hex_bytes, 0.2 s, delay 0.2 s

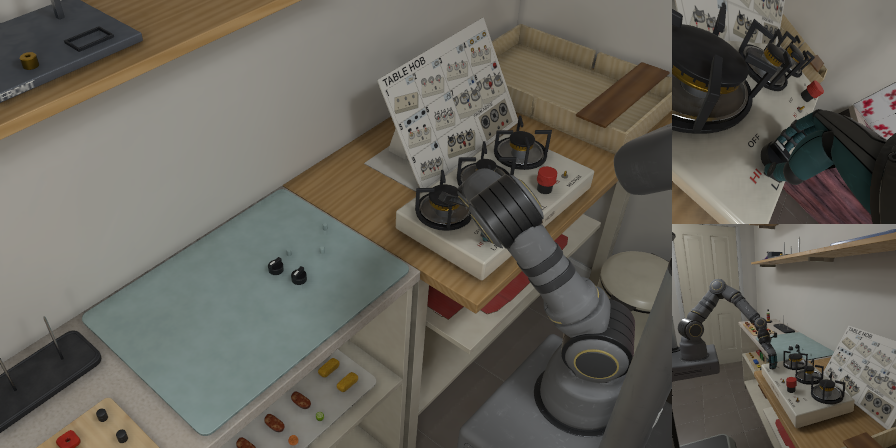R 305 1077 1177, -1 100 2, 66 -1 75, 28, tips 12 18 105, 18 59 106, 3 57 105. Base. Camera 1159, -2 66 75, 100 3 0

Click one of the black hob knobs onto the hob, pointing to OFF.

8008008008008008007A97FF7A47F48008657F47FF86A7F6800800800
